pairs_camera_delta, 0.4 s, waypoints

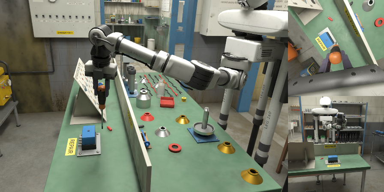R -166 -13 870, -8 87 49, 99 14 -8, 31. Base. Camera 608, 3 -92 -38

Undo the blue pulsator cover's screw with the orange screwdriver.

position x=-38 y=-2 z=+11 rotation rx=-7.2 ry=+43.2 rz=+19.8 grip=-4 | base forward=+0 left=+0 turn_left=+0.0
